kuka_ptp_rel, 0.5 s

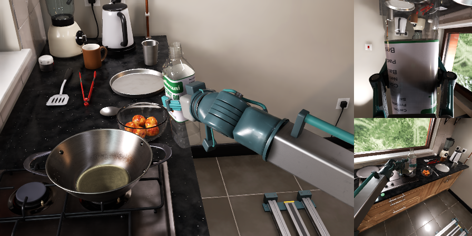R joints -46 98 211 218 -47 -38 42, 864 704 298, 90 30 -31, -35 93 -12, 59. Torso joints 617. Camera 47 795 751, 84 -9 -53, -10 -99 0

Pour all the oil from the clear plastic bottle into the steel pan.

PTP_REL {A1 0.09, A2 0.06, A3 -3.2, A4 -3.3, A5 1.60, A6 1.11, A7 2.72}
GRIP(56.1)
